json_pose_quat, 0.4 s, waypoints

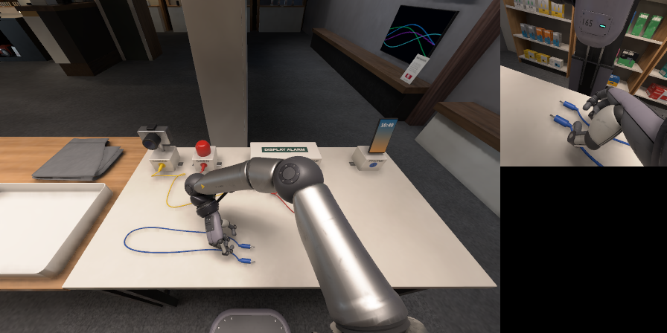R 327 46 44, -6 -59 -81, -100 10 0, 15, tips 14 20 91, 14 58 91, 5 37 62, -8 34 56. Base. Head 0 46. Camera 132 0 569, 69 0 -72, 0 -100 0
{"arm": {"position": [0.327, 0.046, 0.044], "rotation": [0.230, 0.639, -0.704, 0.209], "gripper": 0.015, "thumb": [0.014, 0.020, 0.091], "index": [0.014, 0.058, 0.091], "middle": [0.005, 0.037, 0.062], "ring": [-0.008, 0.034, 0.056]}, "base": [0.000, 0.000, 0.000], "head": [0.001, 0.803]}

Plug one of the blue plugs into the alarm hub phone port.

{"arm": {"position": [0.327, 0.037, 0.036], "ring": [-0.008, 0.033, 0.056]}}
